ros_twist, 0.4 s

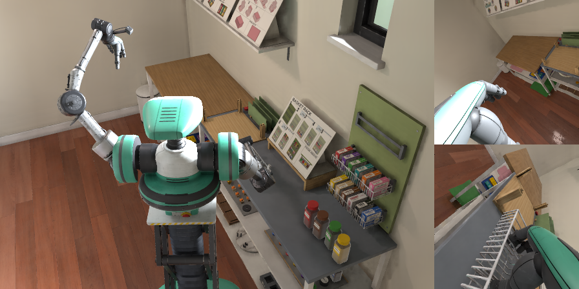R 571 -300 98, 14 -32 -94, 92 39 1, 72, tips 17 8 125, 20 95 127, 4 94 125, -13 89 122, -28 93 108. L 394 268 793, 0 0 -100, -100 0 0, 96, tips 15 12 123, 21 -106 124, 4 -106 125, -13 -107 122, -28 -104 102. Base. Camera -1250 -210 1543, 80 3 -60, 1 -100 -4

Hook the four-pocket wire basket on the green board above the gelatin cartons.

right_twist: {linear: {x: -0.126, y: -0.144, z: 0.145}, angular: {x: 0.00, y: 0.00, z: 0.00}}
right_gripper: {position: 0.057}
right_thumb: {thumb_x: 0.000, thumb_y: 0.000, thumb_z: 0.000}
right_index: {index_x: 0.002, index_y: -0.004, index_z: 0.001}
right_middle: {middle_x: 0.000, middle_y: 0.000, middle_z: 0.000}
right_ring: {ring_x: 0.002, ring_y: -0.005, ring_z: -0.001}
right_little: {little_x: 0.000, little_y: 0.000, little_z: 0.000}
left_twist: {linear: {x: 0.000, y: 0.000, z: 0.000}, angular: {x: 0.00, y: 0.00, z: 0.00}}
left_gripper: {position: 0.096}
left_thumb: {thumb_x: 0.000, thumb_y: 0.000, thumb_z: 0.000}
left_index: {index_x: 0.000, index_y: 0.000, index_z: 0.000}
left_middle: {middle_x: 0.000, middle_y: 0.000, middle_z: 0.000}
left_ring: {ring_x: 0.000, ring_y: 0.000, ring_z: 0.000}
left_little: {little_x: 0.000, little_y: 0.000, little_z: 0.000}
cmd_vel: {linear: {x: 0.000, y: 0.000}, angular: {z: 0.000}}
